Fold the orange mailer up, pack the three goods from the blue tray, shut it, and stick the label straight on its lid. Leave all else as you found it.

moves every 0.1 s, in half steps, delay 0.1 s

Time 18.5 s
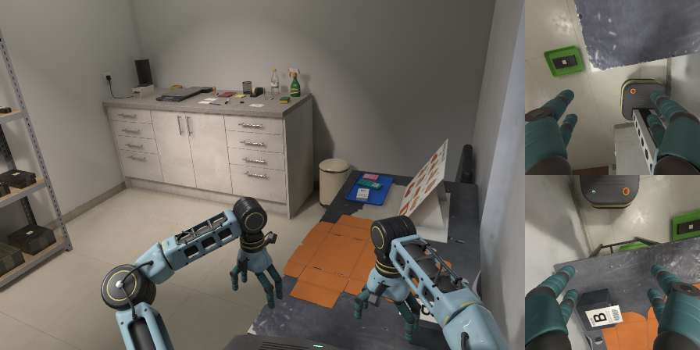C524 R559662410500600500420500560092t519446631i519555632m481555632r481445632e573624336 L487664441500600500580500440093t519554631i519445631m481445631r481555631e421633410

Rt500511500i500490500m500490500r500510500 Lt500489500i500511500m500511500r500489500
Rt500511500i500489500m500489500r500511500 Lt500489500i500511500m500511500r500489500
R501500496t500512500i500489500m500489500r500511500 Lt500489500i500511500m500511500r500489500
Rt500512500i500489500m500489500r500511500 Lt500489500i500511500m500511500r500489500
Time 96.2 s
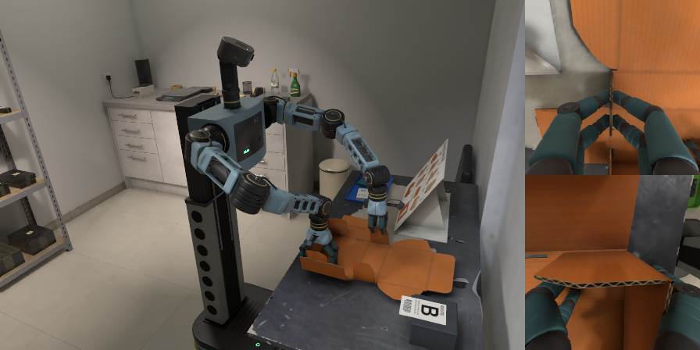C524 R537710529500600501412499548093t519445631i519554631m481554631r481446631e484619487 L594697552512599495455501411000t519505630i519493631m481492630r481504630e564610620

L471492512480500462500e518452543
L471494512480500462500
Ri500499501 L471496514480500462500e510480537
Rt499503502 L471500514480500464500e508502536
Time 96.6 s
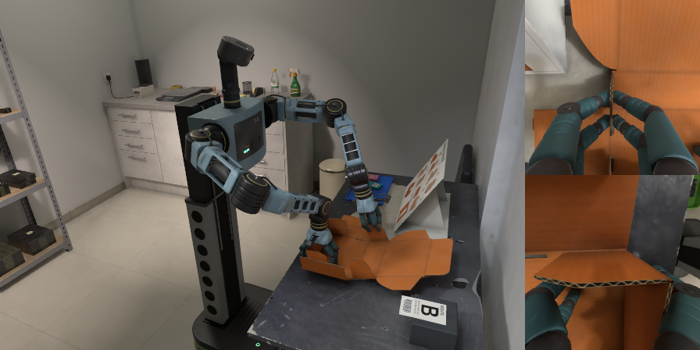C524 R537710529500600501412499548093t519445631i519554631m481554631r481446631e484619487 L590696555535592483455501411000t519505630i519493631m481493630r481505630e566604626

L471500512478500462500
L474502511478500462500
Rt499504501 L474504509480502462500
Rt500503501i500496501m500494501r500505501 L480502504485502474500
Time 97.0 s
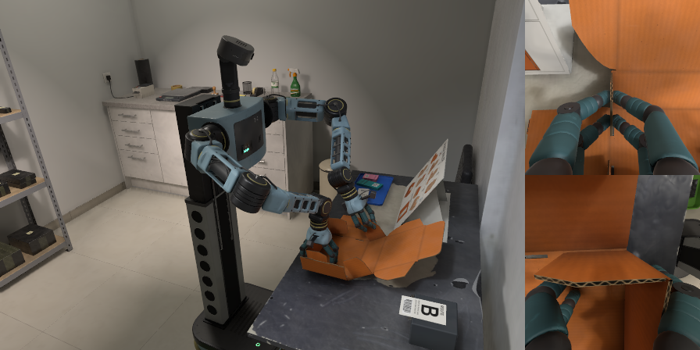C524 R537709529500600500412500548093t518445632i519554632m481554631r481446631e484618487 L587696556551582474455500411000t519505630i519493631m481493630r481505630e567606631

Rt500505500i500491501m500490501r500509501
L494500498497500495500
hold
hold
